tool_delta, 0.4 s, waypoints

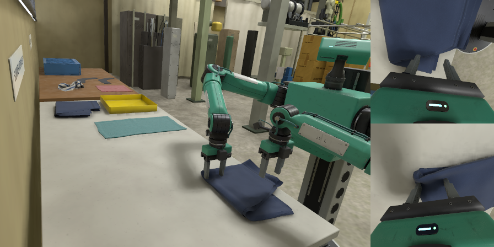R 157 492 859, 2 100 -5, 89 1 45, 60. L 335 413 766, -1 100 4, 89 -1 45, 63. Base. Camera 513, 3 32 95, 100 -9 0

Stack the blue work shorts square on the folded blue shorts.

R500500503499500499501 L478430505500495496501 B500500500
